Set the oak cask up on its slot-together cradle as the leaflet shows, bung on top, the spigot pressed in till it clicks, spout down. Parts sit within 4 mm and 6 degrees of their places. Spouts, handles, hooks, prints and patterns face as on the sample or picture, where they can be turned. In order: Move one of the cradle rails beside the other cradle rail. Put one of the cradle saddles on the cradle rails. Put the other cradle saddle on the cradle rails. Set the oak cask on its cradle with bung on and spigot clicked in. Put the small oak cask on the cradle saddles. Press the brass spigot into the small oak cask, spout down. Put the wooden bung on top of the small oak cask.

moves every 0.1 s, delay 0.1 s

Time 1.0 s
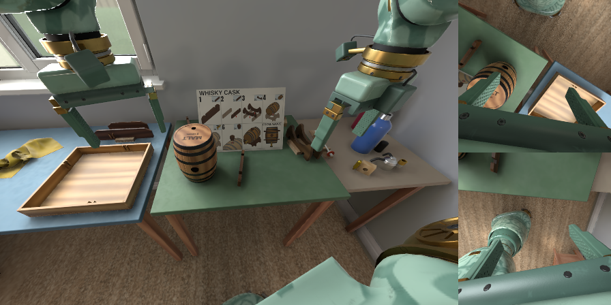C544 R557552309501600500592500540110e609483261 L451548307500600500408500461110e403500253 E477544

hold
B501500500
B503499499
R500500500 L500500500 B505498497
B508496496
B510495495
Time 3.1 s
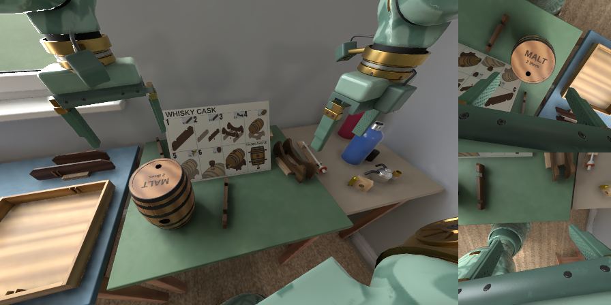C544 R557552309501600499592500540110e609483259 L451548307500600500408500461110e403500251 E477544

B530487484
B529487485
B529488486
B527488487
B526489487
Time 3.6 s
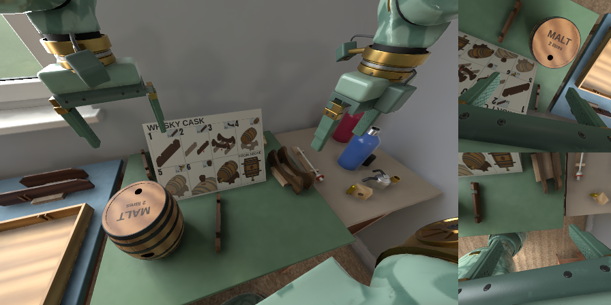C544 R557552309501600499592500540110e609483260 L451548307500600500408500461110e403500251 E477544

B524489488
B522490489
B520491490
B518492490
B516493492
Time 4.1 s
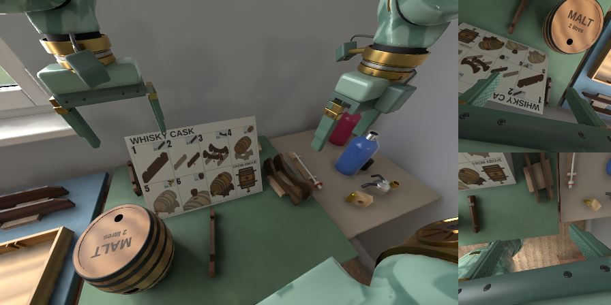C544 R557552309501600499592500540110e609483260 L451548307500600500408500461110e403500252 E477544

B514494493
B511496495
B508497496
B505498497
B503498498
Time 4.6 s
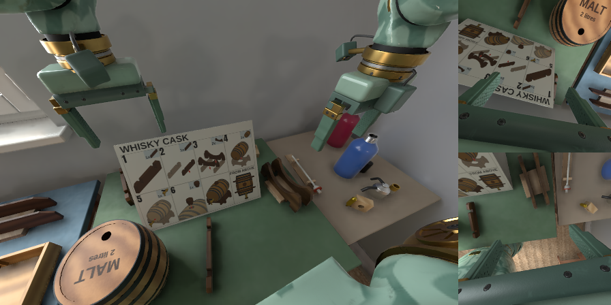C544 R557552309501600499592500540110e609483260 L451548307500600500408500461110e403500253 E477544

hold
hold
hold
L499500500500500500460
L494502502500499500460
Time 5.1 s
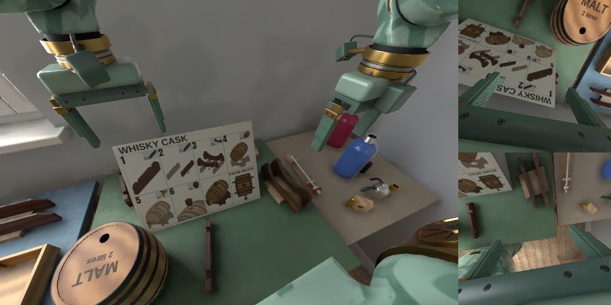C544 R557552309501600499592500540110e609483261 L451548307500600500408500461110e403500254 E477544

L487505506500499500460
L475510511500498500473
L464514515500497500500
L457516518501496500500
L456517519501496500500
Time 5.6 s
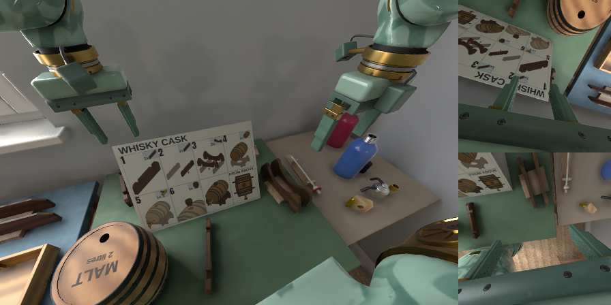C544 R557552309501600499592500540110e609483261 L440552312501600499410500457050e399505253 E477544

L456517519501496500500
L456518520501496500500
L456518520501496501500
L458520518500496501500
L464527514500496501500
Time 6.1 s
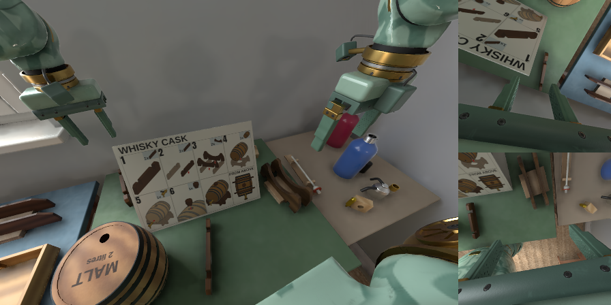C544 R557552309501600500592500540110e609483261 L417562323501600501413501451050e394514254 E477544

L472535510501497500500
L478542507501497500500
L482546505500498501500
L483548504500498501500
L484548503500498501500
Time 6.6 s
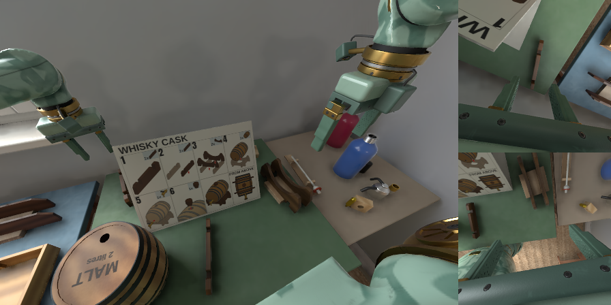C544 R557552309501600500592500540110e609483261 L403583328501600500416500447050e392527256 E477544

L484546503500498501500
L486543503500498500500
L489533502501498500500
L493521502
L496509501
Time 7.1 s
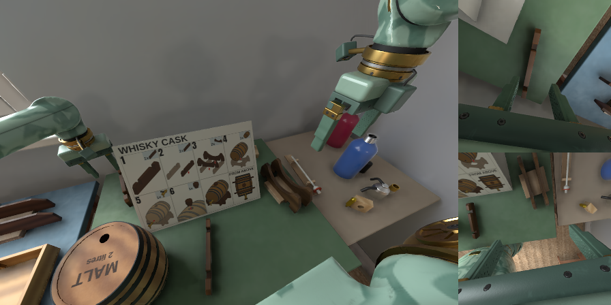C544 R557552309501600499592500540110e609483261 L396604329500600500418500443050e392540257 E477544

hold
hold
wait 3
L501498499
hold
hold
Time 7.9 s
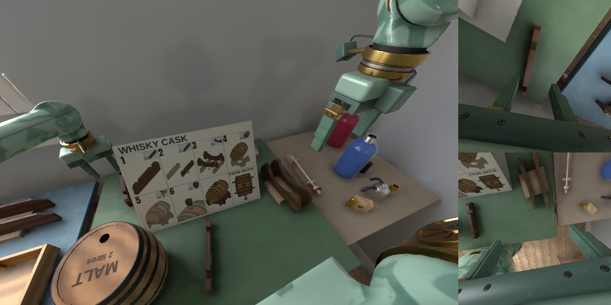C544 R557552309501600499592500540110e609483261 L396605329500600500418500443050e391542257 E477544

hold
L501505501
L503511501
L505521502499500500500
L506528504
L506531503
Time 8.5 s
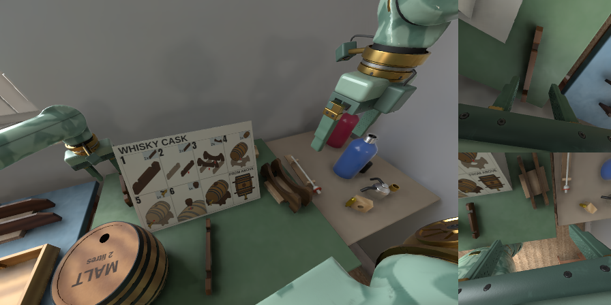C544 R557552309501600499592500540110e609483261 L397610330500600500418500443050e393544258 E477544

L505529502
L502526501
L501522500
L500516499
L500510500
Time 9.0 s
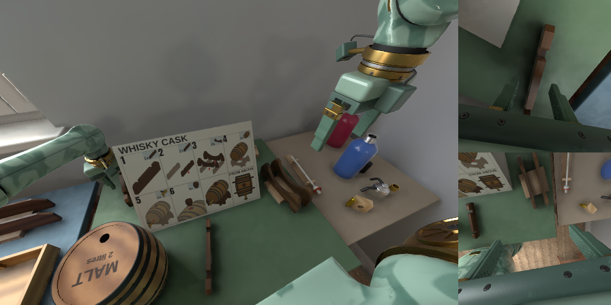C544 R557552309501600499592500540110e609483261 L398624331500600499418500443050e397553261 E477544

hold
L500501500
hold
hold
L500499499500500500460
L500499499500500500460
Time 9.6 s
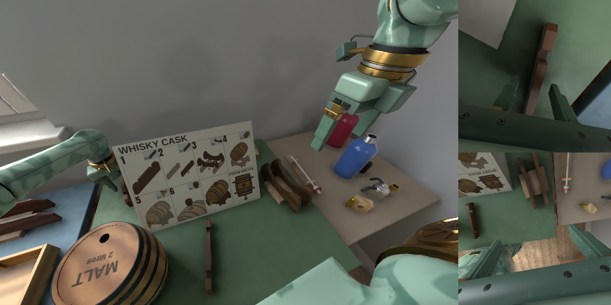C544 R557552309501600499592500540110e609483261 L398627331500600499418500443050e398555261 E477544

L500499500500500500460
L500499500500500500488
hold
hold
L500497499
L499492499
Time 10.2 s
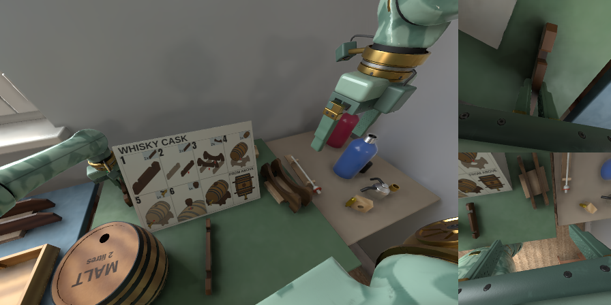C544 R557552309501600499592500540110e609483261 L398627331500600499418500443012e398554261 E477544

L497483499
L495472498
L493461497
L493454497e490473495
L494450497e492471496
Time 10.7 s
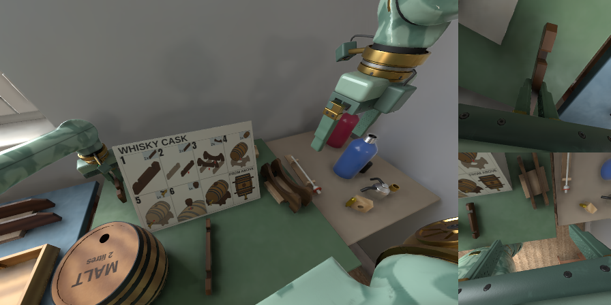C544 R557552309501600499592500540110e609483261 L396617330500600500418500443012e394549259 E477544

L497449498e495472497
L499448499e498473498
L500447500e502472500
L500446500
L500446500
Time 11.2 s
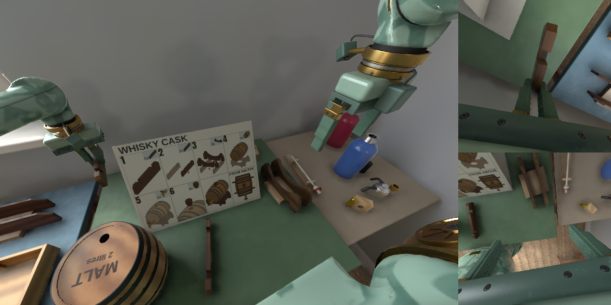C544 R557552309501600499592500540110e609483261 L395590330500600500418500443012e392534257 E477544

L500448500
L500450500
L501458500
L501470499
L500483499
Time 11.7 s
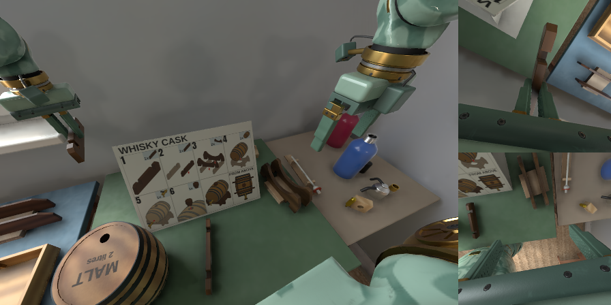C544 R557552309501600499592500540110e609483261 L395564330500600500417500444012e396521259 E477544

hold
L500498500
hold
hold
B497499500
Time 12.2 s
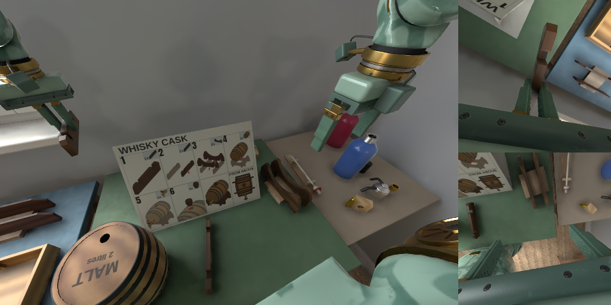C544 R557552309501600499592500540110e609483261 L395560330500600499417500444012e398519259 E477544

B489496499
B478491499
B466487499
B456483498
B449480498
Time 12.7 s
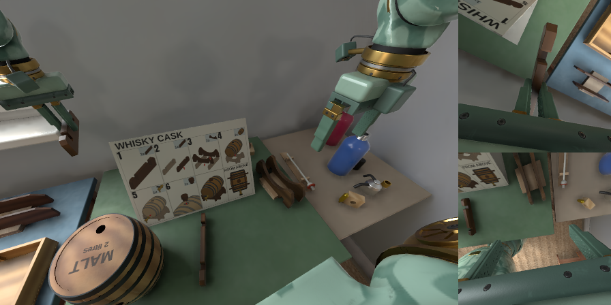C545 R557552309501600499592499540110e610483260 L395560330500600499417500444012e398519259 E477544

B445478498
B445479498
B447480498
B451481498
B458484498
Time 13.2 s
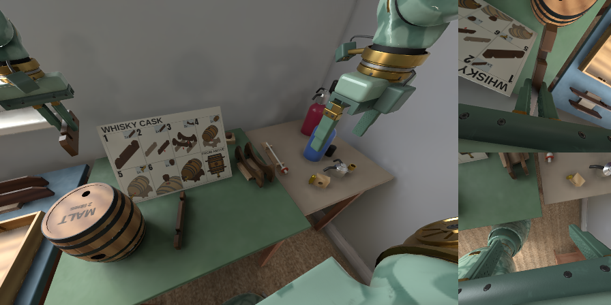C544 R557552309501600500592500540110e609483261 L395560330500600499417500444012e397519259 E477544

B468488498
B480492499
hold
hold
hold
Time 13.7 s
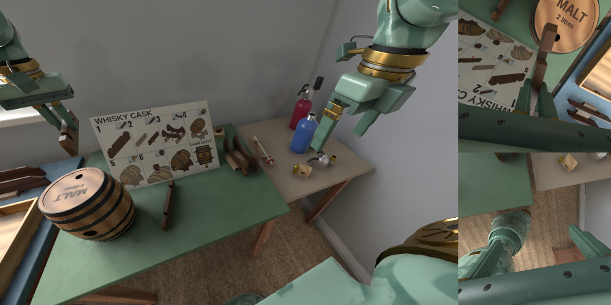C544 R557552309500600500592500540110e609483261 L395560330500600500417500444012e397519260 E477544

hold
hold
hold
hold
hold
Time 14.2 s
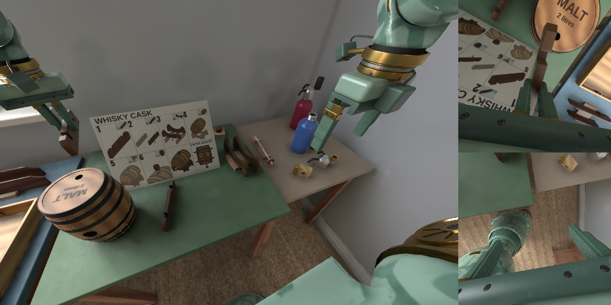C544 R557552309501600500592500540110e609483261 L395560330500600499417500444012e398519259 E477544

hold
L502500499
L507503499500501500500
L514507498500502500500
L526514496500503500500
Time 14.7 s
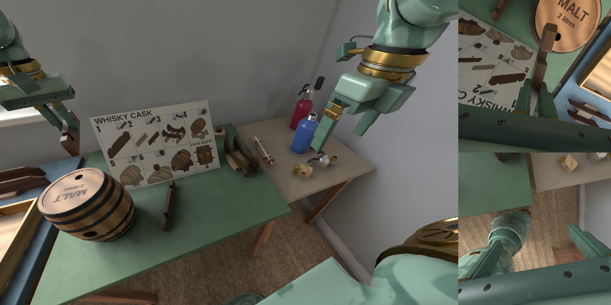C544 R557552309501600499592500540110e609483261 L396561330500600499417500444012e398519259 E477544

L537521494500505500500
L545525493500506500500
L546526493500506499500
L547526493500506499500
L548526493500506499500
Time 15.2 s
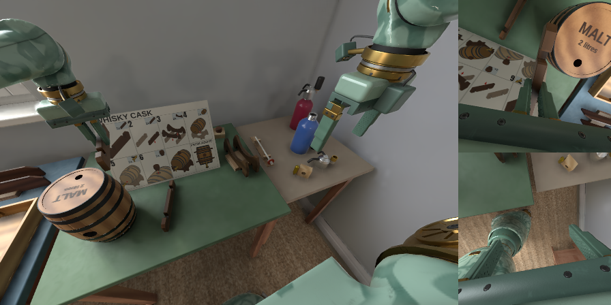C544 R557552309501600499592500540110e609483261 L415571327499600499413499451012e395523258 E477544

L548526493500506500500
L547526493500506500500
L547526493500507499500
L547526493500507499500
L547526493500507500500
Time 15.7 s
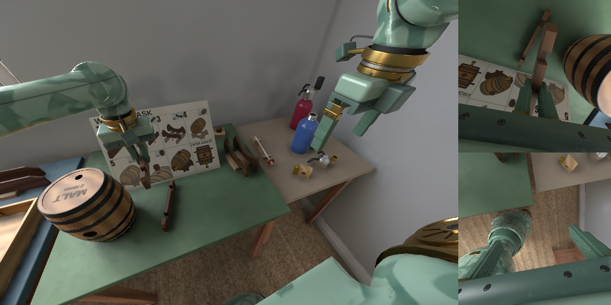C544 R557552309501600499592500540110e609483261 L439586324500600499408499461012e400528263 E477544

L547527493501508500500
L547526493501509499500
L547526492500510499500
L545525493500511500500
L542523494501510500500
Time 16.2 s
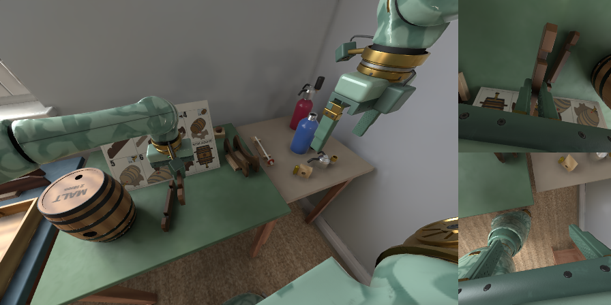C544 R557552309501600499592499540110e609483261 L464600320500600499403500476012e412536271 E477544

L532518495501507499500
L520511496500505499500
L510505498
hold
hold
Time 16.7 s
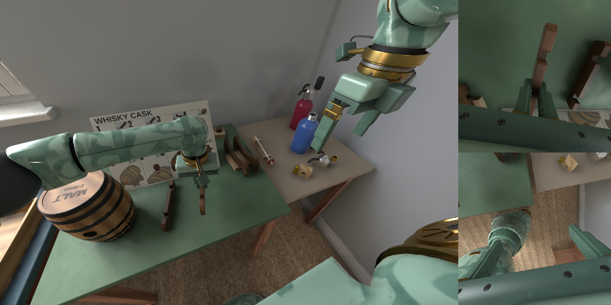C544 R557552309501600499592499540110e609483261 L478608318500600500401500488012e421542275 E477544

hold
hold
L500503499
L500508499
L500517499
L499523498
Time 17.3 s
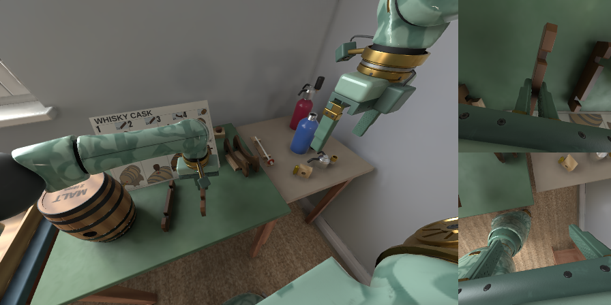C544 R557552309501600499592500540110e609483261 L478611318500600500401500488012e421543275 E477544

L499528497500501500500
L499528498
L500525498
L500520498
L500515499
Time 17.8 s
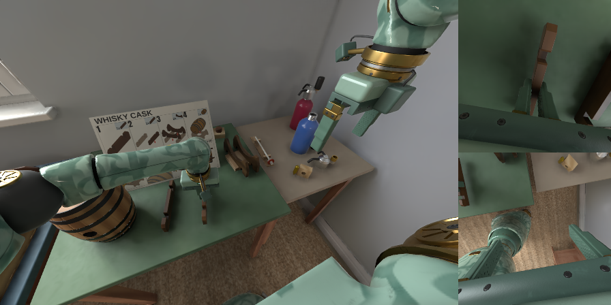C544 R557552309501600499592500540110e609483261 L478624317500600499401500488012e422552274 E477544

L500511500
L500507500
L500506499
hold
hold
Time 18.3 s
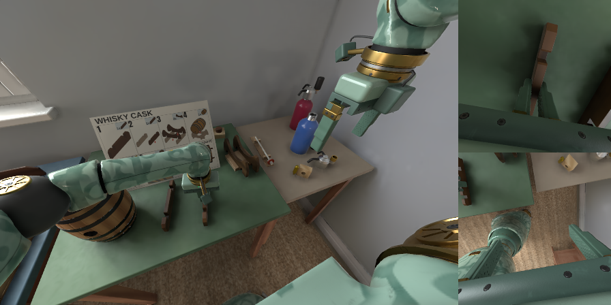C544 R557552309501600500592500540110e609483261 L478628318500600500401500488012e423555274 E477544

L500503499
L500501499500500500533
hold
L500500500
L500499500
hold
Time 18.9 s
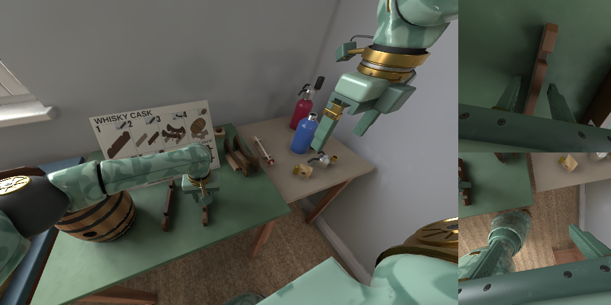C544 R557552309501600499592500540110e609483261 L478628317500600500401500488045e423555274 E477544

hold
R500500500
R503500502500501501500
R507499507501503503500e511510500
R512500513502504506500e518519501
R517502518503505508500e523527502
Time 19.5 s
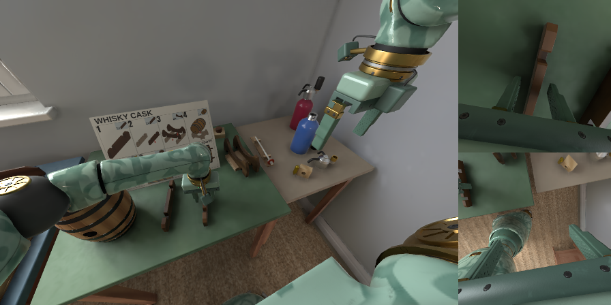C544 R558552310499600500592501538110e611485261 L478628317500600500401500488045e423555274 E477544

R521506522502507509500e527535504
R523512525502508509500e528542508
R522519528501507510500e526549513
R519527530500506510500e523555518
R514535532498505508500e517560526
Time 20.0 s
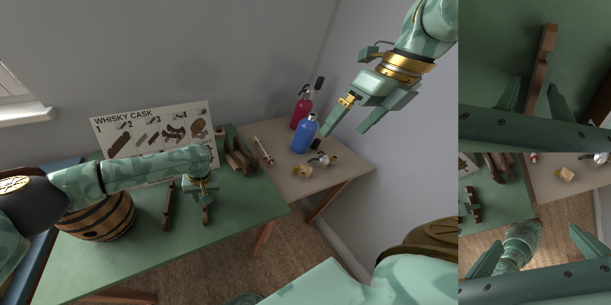C544 R568557322482598504595516528110e624504264 L478628317500600500401500488045e423555274 E477544

R505542533497503506500e509561533
R495547533496500504500e499561540
R484549532496498501500e490554544
R474547531497495498500e481549547
R467543528498493495500e473539547
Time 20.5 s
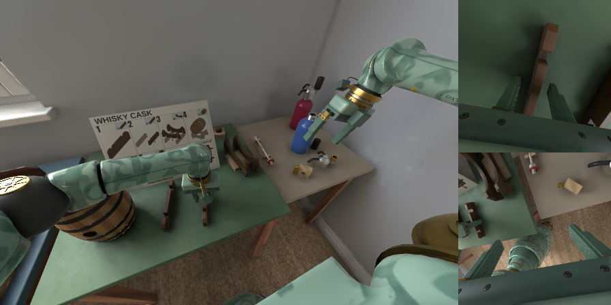C544 R569579339472596499593528523110e627535282 L478628317500600500401500488045e422555274 E477544

R463536526500491492500e466529547
R462528525501490490500e463519544
R463522522503491489500e462512539
R467514519504491489500e464505533
R472508516505492490500e469500526
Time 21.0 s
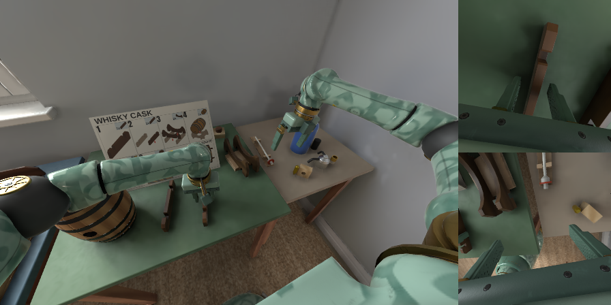C544 R551597352486599494591516538110e610549305 L478628317500600500401500488045e423555274 E477544

R478505513505494491500e474499520
R484502510504496493500e480499514
R491500506503497496500e488499508
hold
hold
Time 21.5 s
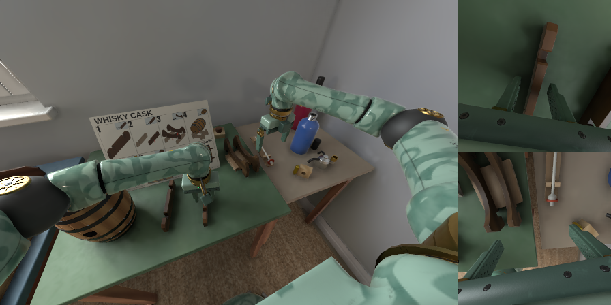C544 R541599359500600500588500547110e597549315 L478628317500600500401500488045e423555274 E477544

R500500499
hold
R499500500500500500460 L500499499
R495501503500500500460 L500494499
R489503507500500500460 L499486499
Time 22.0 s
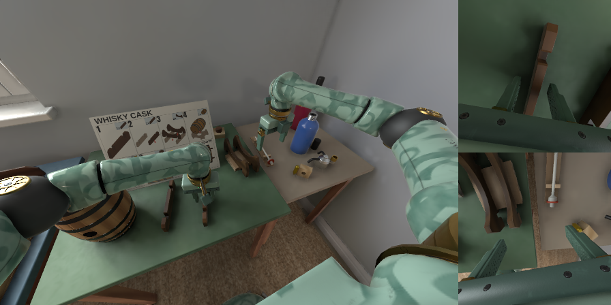C544 R540600359500600500588500548084e597549315 L478628317500600500401500488045e423555274 E477544

R478507515500500500472 L495475498
R468510522 L489466496
R462512525 L478462492
R462511525 L468462488
R470509519500499501500 L461462485
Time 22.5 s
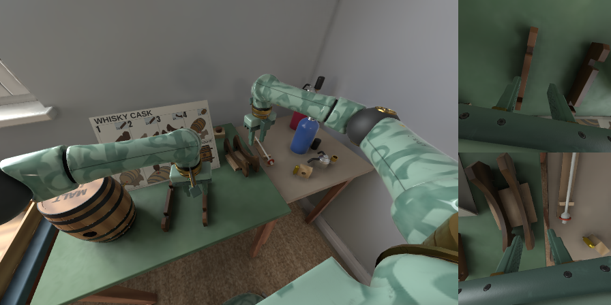C544 R526604369500600499588500548042e583551321 L471613315500600500401500488045e416546273 E477544

R480505513 L459462485
R491502506 L458463484
R497500502 L458463484
L457463484
R500500500501500500500 L457462484
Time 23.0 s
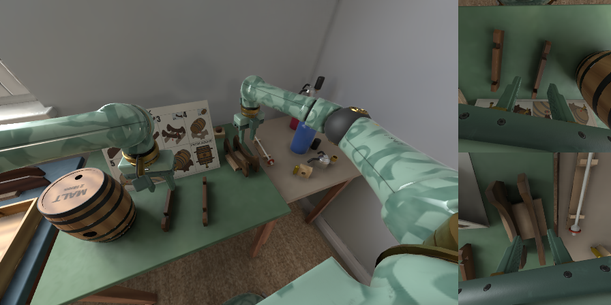C544 R519607374500600499587501549042e571553324 L450593307501600501401501488045e397532261 E477544

L457464484
L456465484499500501500
L454471483e477490467
L451477481
R500499499 L450483481
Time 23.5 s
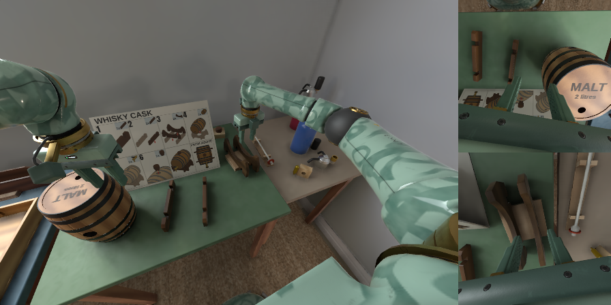C544 R518607374500600500587500549042e571553324 L427576299500600500401500489045e383523244 E477544

L452487481
L462491485
L474494490
L487497495
hold
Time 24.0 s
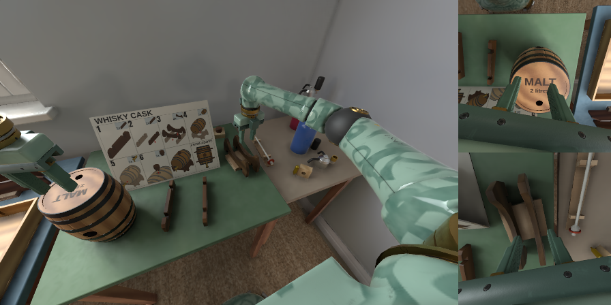C544 R519607374500600500587500549042e571553324 L408571292500600500401500489045e374523228 E477544

hold
hold
hold
R500504500 L500499499
R500511500
R500521499
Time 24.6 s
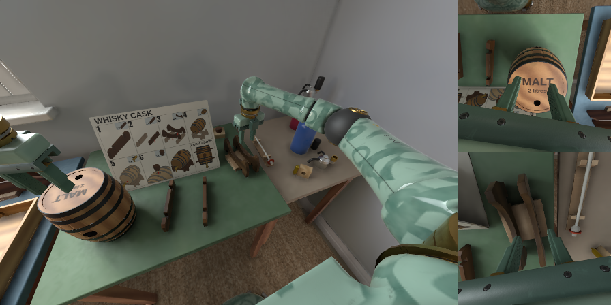C544 R518608374500600500587500548042e571553324 L408571291500600500401500489045e374523228 E477544

R500528499
R500531499500500499500
R500529499
R500525499
R501522500
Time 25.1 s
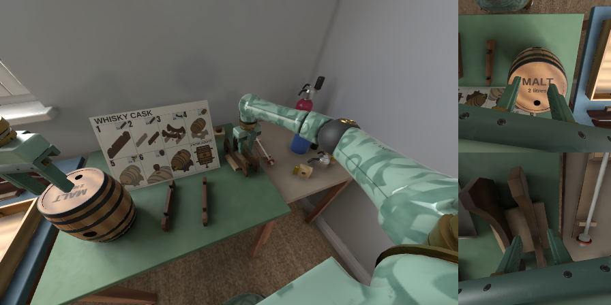C544 R518622374501600499587500549042e569560323 L408571291500600500401500489045e374523227 E477544

R500516500
R500509500
R500504499
hold
hold
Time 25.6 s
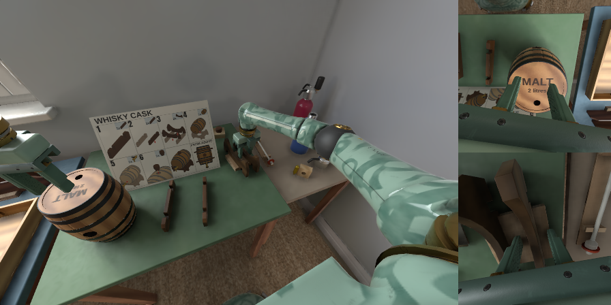C544 R518629374501600500587500549042e568564322 L408571291500600500401500489045e374523228 E477544

R500499500
R500499500500500500460
R500499500500500500460
R500499499500500500472
hold
hold
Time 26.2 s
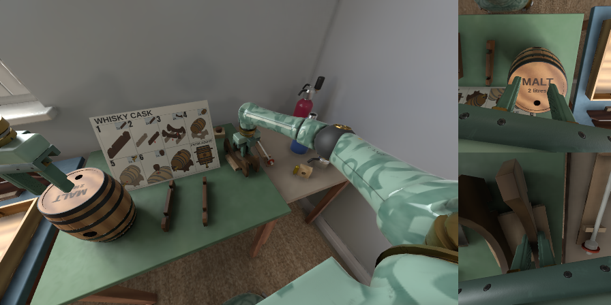C544 R518629374501600500587500549012e568564322 L408571291500600500401500489045e374523228 E477544

R500496500
R500491500
R500483500
R501476499
R504469494500497500500
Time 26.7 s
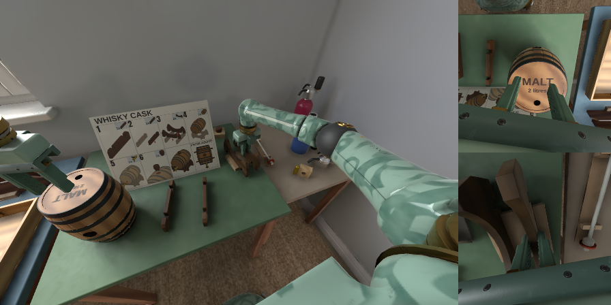C544 R518624374501600500587500549012e568562322 L408571291500600500401500489045e374523227 E477544

R506465488499494499500
R510465479499489498500
R511468471499485498500
R502473468499482498500
R490478469499481499500
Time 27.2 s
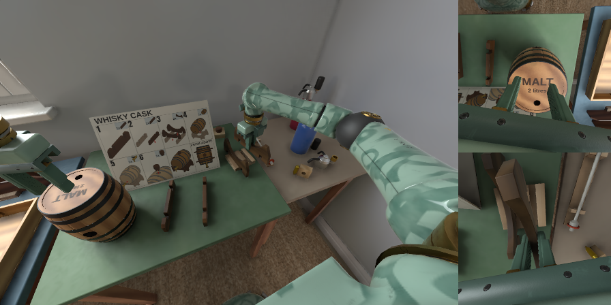C544 R522608364503600500577498563012e578555322 L408571291500600500401500489045e374523228 E477544

R477484472499481500500
R468489474499481501500
R461496475500481501500
R457503476500480501500
R454508476500480501500
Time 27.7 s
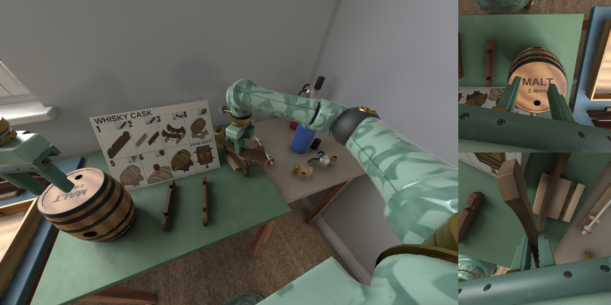C544 R507602351502600500552499586012e575552324 L408571291500600500401500489045e374523228 E477544

R454511477500481501500
R453512477500481501500
R453511477500481501500
R453511477500481501500
R453511478500481501500
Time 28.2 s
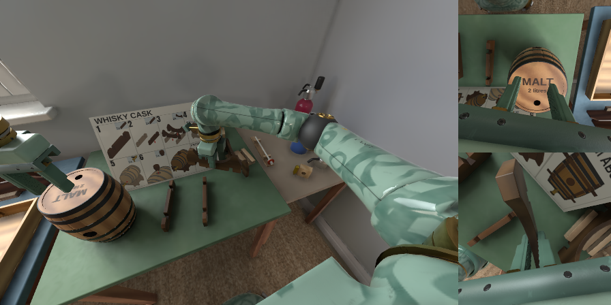C544 R483608339501600500519500598012e555557325 L408571291500600500401500489045e374523228 E477544

R455510478500482501500
R458509480500483501500
R468507484500487501500
R479505490500491501500
R491502496
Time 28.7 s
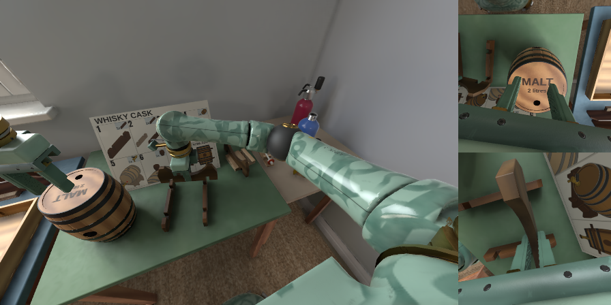C544 R463613329501600500490500599012e535562320 L408571291500600500401500489045e374523228 E477544

hold
R500498500
hold
R500499499
R500501499
